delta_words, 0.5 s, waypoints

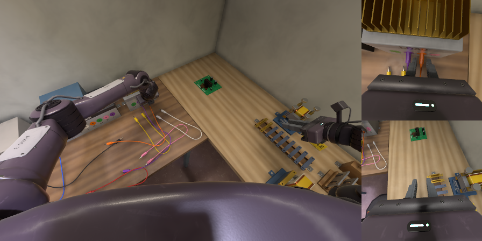R 435 489 285, -34 70 63, 88 0 47, 24. L -199 636 528, -28 86 43, 83 0 55, 24. Base. Camera 1476, 0 85 53, 100 0 0

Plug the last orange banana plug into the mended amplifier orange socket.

R right 0 L left 12 up 45 near 55 tipnear 1 cw 8 tipright 1 B500500500
